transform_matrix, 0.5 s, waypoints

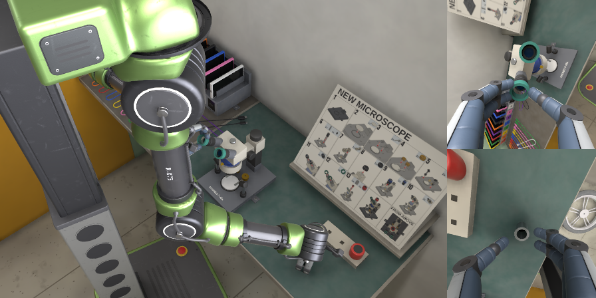R 405 -307 791, 0 0 -100, -80 -60 0, 40, tips 0 -29 145, 12 28 147, -12 28 146. L 245 66 1016, 71 16 -68, -62 -29 -72, 23, tips 0 19 144, 12 -20 146, -12 -22 146. Base. Camera -59 -692 1991, 28 56 -78, 89 -45 0
right matrix: 0.597 -0.802 0.001 0.405 -0.802 -0.597 -0.001 -0.307 0.002 0.000 -1.000 0.791; gripper: 0.040; thumb: 0.000 -0.029 0.145; index: 0.012 0.028 0.147; middle: -0.012 0.028 0.146
left matrix: 0.318 -0.625 0.713 0.245 -0.942 -0.293 0.163 0.066 0.108 -0.724 -0.682 1.016; gripper: 0.023; thumb: 0.000 0.019 0.144; index: 0.012 -0.020 0.146; middle: -0.012 -0.022 0.146
base: 0.000 0.000 0.000

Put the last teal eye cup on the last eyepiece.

left matrix: 0.326 -0.608 0.723 0.251 -0.941 -0.285 0.184 0.068 0.094 -0.741 -0.665 1.008; gripper: 0.009; thumb: 0.000 0.000 0.136; index: 0.012 -0.003 0.140; middle: -0.012 -0.005 0.140
